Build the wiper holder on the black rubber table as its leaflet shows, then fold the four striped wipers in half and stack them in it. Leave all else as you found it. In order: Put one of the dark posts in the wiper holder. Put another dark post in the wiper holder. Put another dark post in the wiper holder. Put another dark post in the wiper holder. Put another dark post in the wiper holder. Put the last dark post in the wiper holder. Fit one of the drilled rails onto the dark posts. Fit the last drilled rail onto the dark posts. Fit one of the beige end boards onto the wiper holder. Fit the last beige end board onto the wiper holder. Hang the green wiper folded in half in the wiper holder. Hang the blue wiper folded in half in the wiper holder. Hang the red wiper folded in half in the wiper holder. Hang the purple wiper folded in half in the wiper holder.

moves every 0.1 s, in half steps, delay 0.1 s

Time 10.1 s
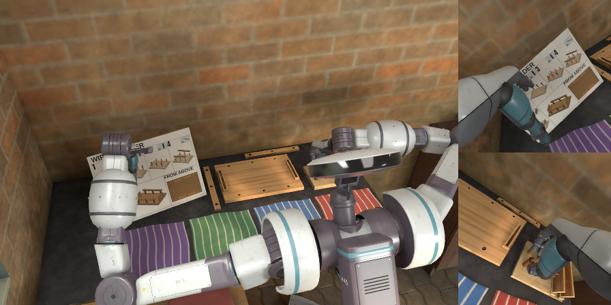C539 R595787579500600500477500597031t521532653i530583654m506584655e718734546 L412750529500600501522501403119t521514652i530370654m506370654e422765414

R500512500e500502500
R500512500
R500512500
R500514500
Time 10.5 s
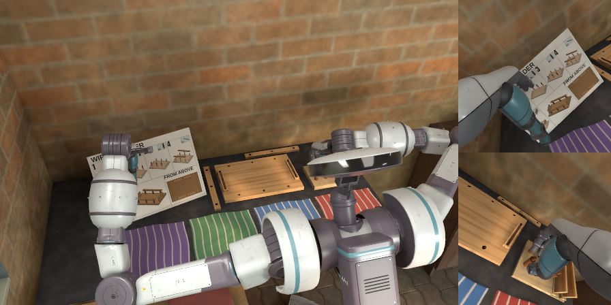C539 R595789579500600500478500597031t521532653i530583654m506584655e718734546 L412750529500600501522501403119t521514652i530370654m506370654e422765414

R500512500
R500512500
R500512500
R500512500
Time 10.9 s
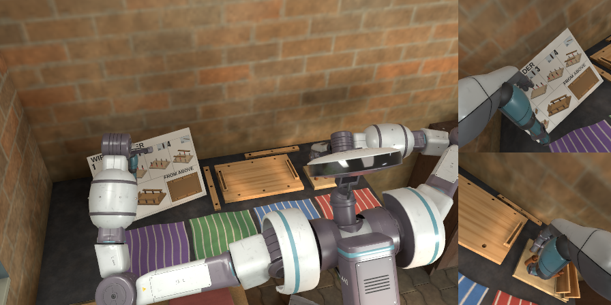C539 R595792579500600500478500597031t521532653i530583654m506584655e718736546 L412750529500600501522501403119t521514652i530370654m506370654e422765414

R500512500
R500512500
R500514500
R500512500500500502500
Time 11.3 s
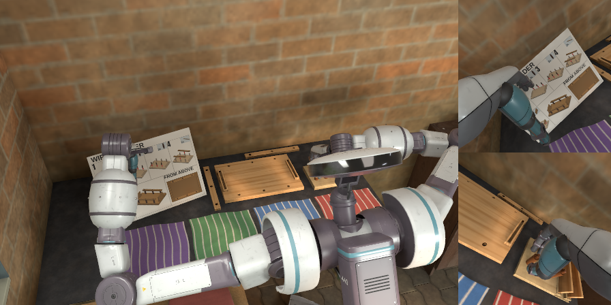C539 R595794579500600500478500597031t521532653i530583654m506584655e718737546 L412750529500600501522501403119t521514652i530370654m506370654e422765414

R500512500
hold
R500504500
hold
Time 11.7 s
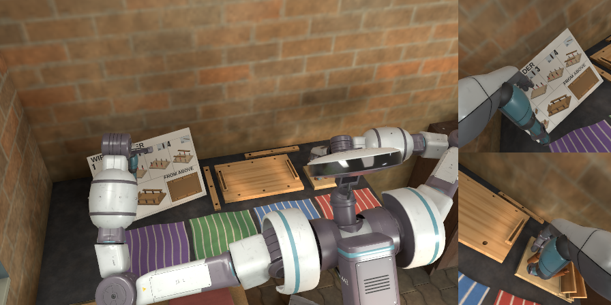C539 R595796579499600500477500597031t521532653i530583654m506584655e718738546 L412750529500600501522501403119t521514652i530370654m506370654e422765414

hold
Rt500502500m500499500
Rt500505500i500497500m500496500
Rt500506500i500496500m500494500
Rt500506500i500496500
